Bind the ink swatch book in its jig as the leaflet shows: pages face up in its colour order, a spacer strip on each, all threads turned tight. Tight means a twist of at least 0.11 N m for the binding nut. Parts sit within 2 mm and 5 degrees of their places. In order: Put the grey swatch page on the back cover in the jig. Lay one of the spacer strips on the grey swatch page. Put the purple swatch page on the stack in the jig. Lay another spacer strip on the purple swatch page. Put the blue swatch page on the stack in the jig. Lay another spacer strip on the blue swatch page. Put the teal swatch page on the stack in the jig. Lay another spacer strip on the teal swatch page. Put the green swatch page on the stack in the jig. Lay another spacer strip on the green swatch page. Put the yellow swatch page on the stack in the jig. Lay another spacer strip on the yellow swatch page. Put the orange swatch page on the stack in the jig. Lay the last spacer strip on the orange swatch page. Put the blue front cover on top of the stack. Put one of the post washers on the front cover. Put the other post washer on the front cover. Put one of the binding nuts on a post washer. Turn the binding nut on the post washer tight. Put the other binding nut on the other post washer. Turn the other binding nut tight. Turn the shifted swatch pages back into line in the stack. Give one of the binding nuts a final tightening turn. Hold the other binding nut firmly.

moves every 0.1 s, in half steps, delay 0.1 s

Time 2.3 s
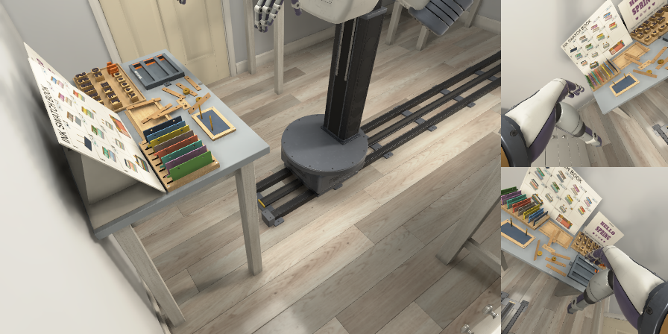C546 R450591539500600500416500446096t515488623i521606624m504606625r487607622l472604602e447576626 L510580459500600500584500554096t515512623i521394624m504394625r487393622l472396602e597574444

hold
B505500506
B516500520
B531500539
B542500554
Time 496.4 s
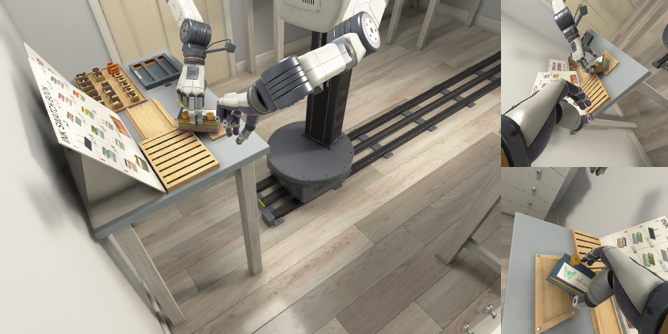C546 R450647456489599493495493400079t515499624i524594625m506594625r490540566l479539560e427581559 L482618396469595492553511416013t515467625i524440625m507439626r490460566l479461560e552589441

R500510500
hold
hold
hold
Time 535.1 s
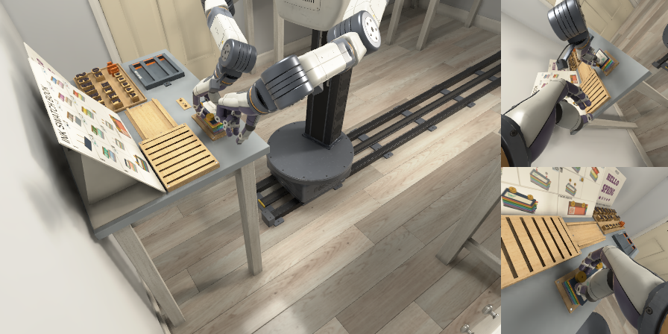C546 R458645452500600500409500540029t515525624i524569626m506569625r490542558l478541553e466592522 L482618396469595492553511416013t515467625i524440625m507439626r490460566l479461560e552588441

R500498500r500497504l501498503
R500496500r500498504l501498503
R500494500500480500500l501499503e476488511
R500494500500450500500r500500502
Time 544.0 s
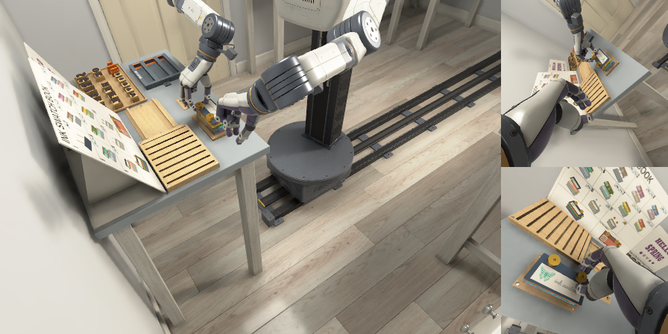C546 R449645467500600500415500447023t515528625i524566626m506566626r490540566l478539559e431590554 L482618396469595492553511416013t515467625i524440625m507439626r490460566l479461560e552588441

Rt500505500i500499500m500494500
Rt500502499i500497499m500498499
Rt501512496i499493497m500495497r500500499l501500499
Rt502521492i498487496m499490495r500500497l501500497
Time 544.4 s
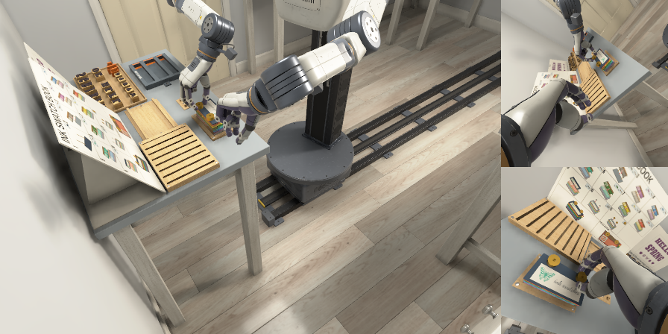C546 R449645467500600500415500447018t515531624i524564626m507564626r490540566l479539559e431590554 L482618396469595492553511416013t515467625i524440625m507439626r490460566l479461560e552588441

Rt502520493i498489497
Ri498488496r500500497l501500497
Rt503519493m500490496r500500497l501500497
Rt503520493r500500497
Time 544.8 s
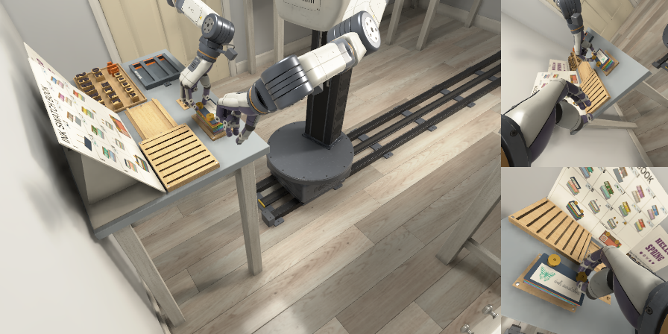C546 R449645467500600500415500447016t514532624i524563625m506563625r490540562l479539555e431590554 L482618396469595492553511416013t515467625i524440625m507439626r490460566l479461560e552588441

Ri498488496r500500497l500500498
Rt504521492r500500497l500500498
Rt504522492i498487496m499489495l500501498
Rr500501498
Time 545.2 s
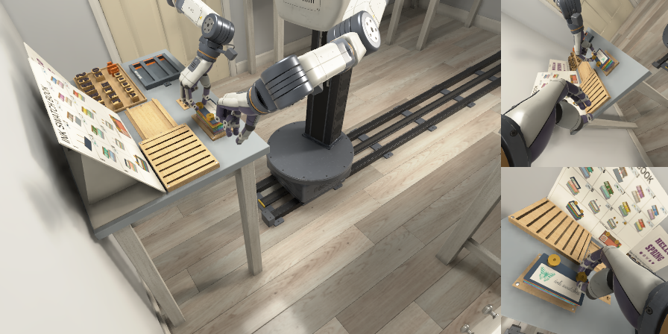C546 R449645467500600500415500447016t514532624i525563625m506563625r491540558l479540552e431590554 L482618396469595492553511416013t515467625i524440625m507439626r490460566l479461560e552588441

Rt504523491l500501499
R502498499i497486495l500501499
Rt504524491r499501499
Rm500488495l500501499
Rt504525490i497485495r499501499
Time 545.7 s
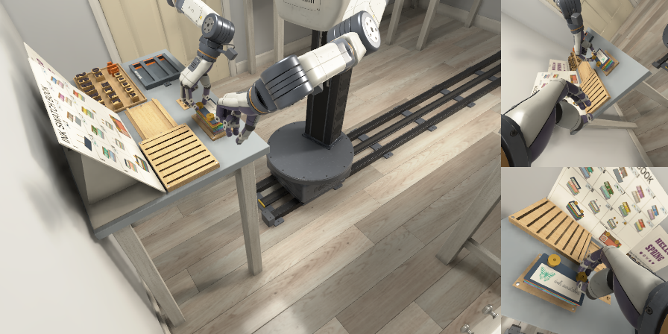C546 R449645467500600500415500447016t514532624i524563625m506563625r490541557l478541551e431590554 L482618396469595492553511416013t515467625i524440625m507439626r490460566l479461560e552588441

Rt505525490r500502499
Rt505526490
Ri497484494
hold
R502500499500502500500
R502500499500510500500
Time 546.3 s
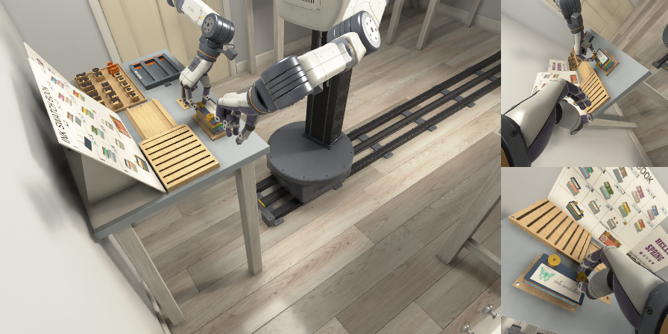C546 R449645467500600500415500447016t514532624i524563625m506563625r490543556l478541551e431590554 L482618396469595492553511416013t515467625i524440625m507439626r490460566l479461560e552588441

R502500499500516500500
R502502499501518502500
R500502500501518502500
R501502502502520499500
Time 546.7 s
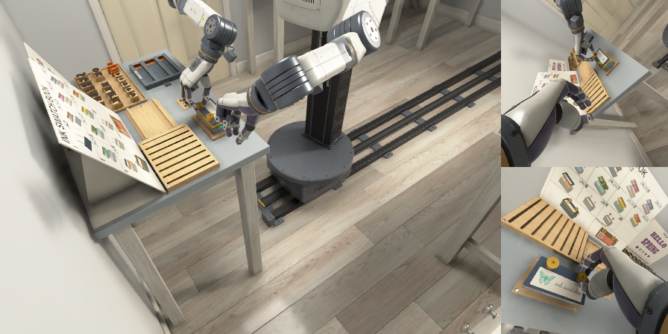C546 R449645466499600500410499457015t512532624i524562625m506563625r490543556l478541551e433590551 L482618396469595492553511416013t515467625i524440625m507439626r490460566l479461560e552588441

R501500502502520499500t508526490m499486494
R501500502500520500500
R501502502500516500500
R501502502500512500500
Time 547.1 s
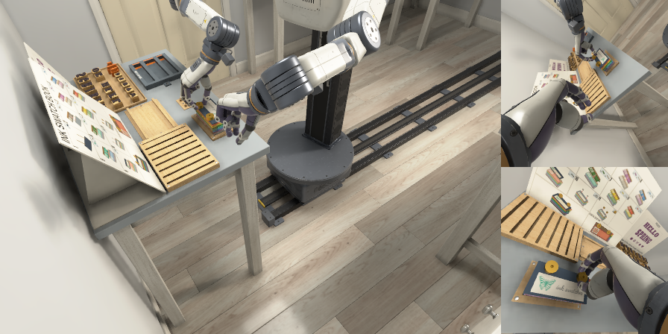C546 R449645466500600500405500469015t512532624i524562625m505564625r490543556l478541551e435591549 L482618396469595492553511416013t515467625i524440625m507439626r490460566l479461560e552588441

R501502502502510499500
R501502502502508499500e503494497
R501502502500506500500i498487495
R502502504500506500500
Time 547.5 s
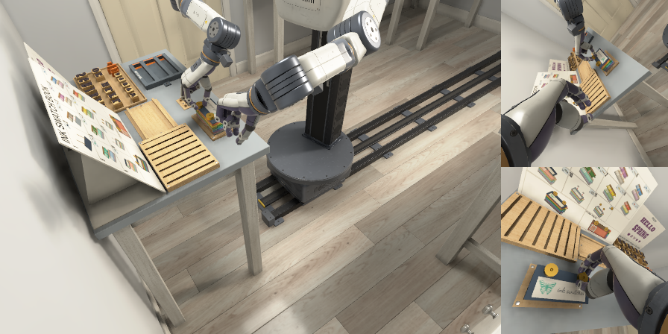C546 R449645466500600500404500473014t516533624i524560625m505564625r490543556l478541551e435591547 L482618396469595492553511416013t515467625i524440625m507439626r490460566l479461560e552588441

R500502504500508500500
R499502503502514499500
R499504503502518499500
R502502504502520499500
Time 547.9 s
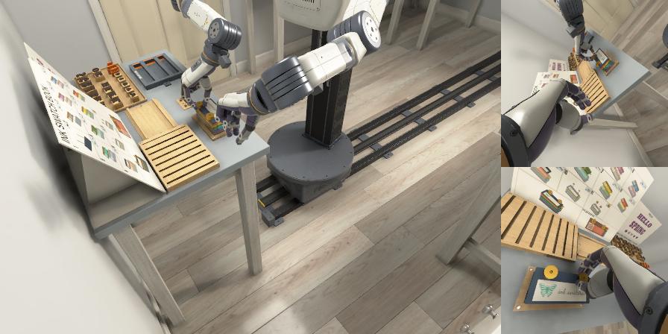C546 R449645466500600500402500482014t516533624i524560624m505564625r490543556l478541551e437591545 L482618396469595492553511416013t515467625i524440625m507439626r490460566l479461560e552588441

R500500500500500500500t503526489i497489496m500484493
hold
R499500503
hold
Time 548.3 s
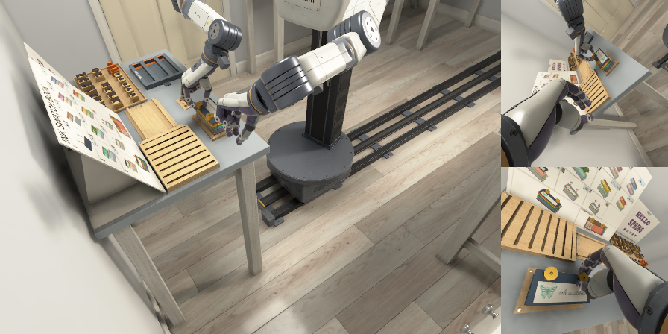C546 R449645466500600500402500482014t515533624i523560625m506564625r490543556l478541551e437591545 L482618396469595492553511416013t515467625i524440625m507439626r490460566l479461560e552588441

hold
hold
hold
hold
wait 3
